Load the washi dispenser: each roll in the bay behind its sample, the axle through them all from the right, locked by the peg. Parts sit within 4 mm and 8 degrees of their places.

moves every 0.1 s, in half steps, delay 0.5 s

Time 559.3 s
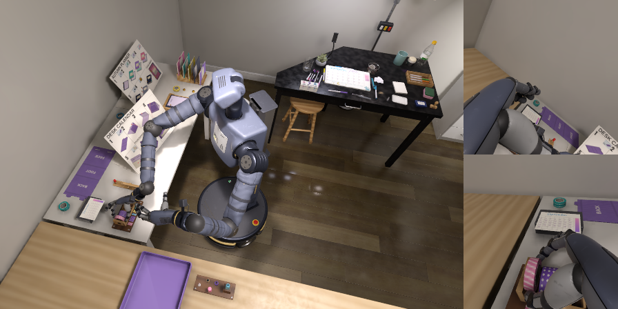C555 R376858401479577440405497530076t515516625i521578626m504636615r484630609l464618591e413796498 L434771382452531582587504550096t515512623i521394624m504394625r487393622l472396602e513827377

R503502501
R502506499
R500510500
R500512500501500502500
R501512502502500503500e507516496
R503510501502500503500e508520497
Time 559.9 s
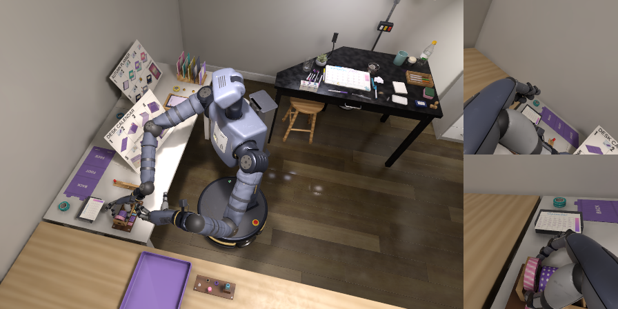C555 R376858401479577440405497530076t515516625i521578626m504636615r484630609l464618591e413796498 L434771382452531582587504550096t515512623i521394624m504394625r487393622l472396602e513827377

R500508500e507518503
hold
hold
hold
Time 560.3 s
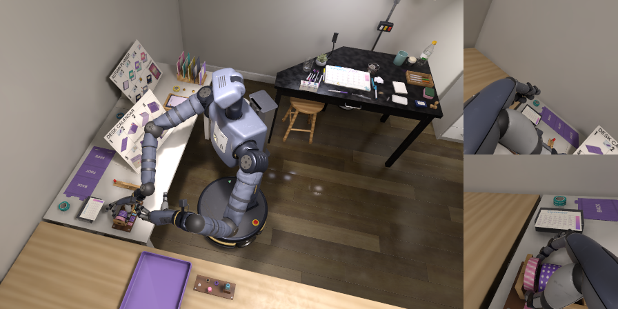C555 R376861401478577440405496530076t515516625i521578626m504636615r484630609l464618591e414799497 L434771382452531582587504550096t515512623i521394624m504394625r487393622l472396602e513827377

Rt502496499i500512500m500509494r499508494l497506493
Ri500517499
Ri500517499m500508495r499507495l498504495
Ri500503500m500506496r500505497
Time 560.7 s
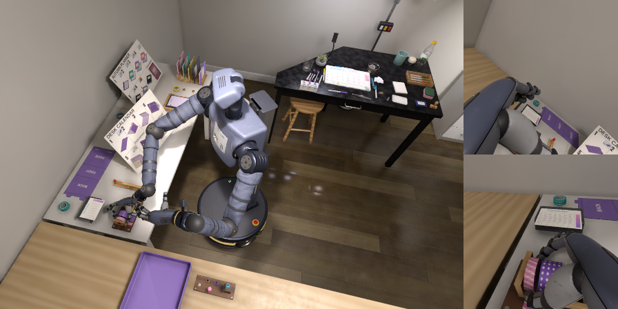C555 R376862401478577441405495530076t515516625i521578626m504636615r484630609l464618591e415801498 L434771382452531582587504550096t515512623i521394624m504394625r487393622l472396602e513827377

Ri500495500m500505496r500504497
Ri500493500m500505495r500505496
Rm500505496
hold
Rr500500499
